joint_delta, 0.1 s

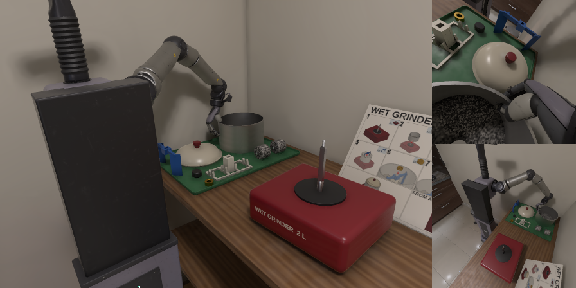R joints 135 45 -53 75 20 -63 -146, 232 -575 82, -28 -33 -90, 27 88 -40, 0, tips 14 38 102, 18 49 106, 4 51 107, -11 47 104. Torso joints 821. Base. Camera -791 141 532, 77 -52 -38, -58 -81 -6

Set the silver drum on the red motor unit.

R552408440568498513506500t504527483i498473485m501480488r501490496 T501 B500500500
